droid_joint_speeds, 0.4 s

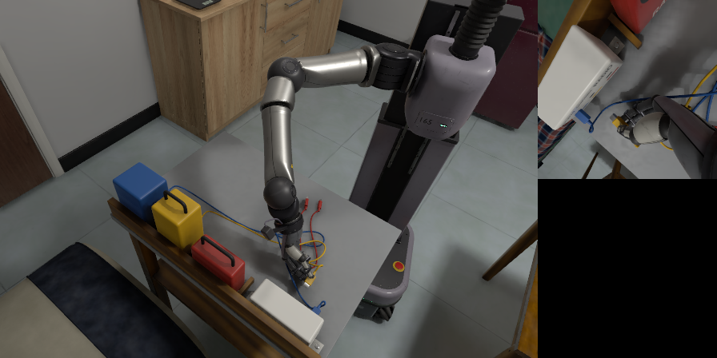R joints 95 57 60 84 126 39 -61, 574 -177 51, 41 86 -32, -7 -32 -95, 4, tips 12 39 103, 17 56 107, 2 54 108, -8 34 55. Torso joints 707. Base. Camera 992 -169 788, -65 -20 -73, -36 93 7

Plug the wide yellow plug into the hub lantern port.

[0.00, -0.01, 0.01, -0.02, 0.01, 0.01, -0.01, 1.00, 0.000, 0.000, 0.000, 0.000, 0.000, 0.000, 0.000, 0.000, 0.000, 0.000, 0.000, 0.000, 0.000, 0.000, 0.000, 0.000]
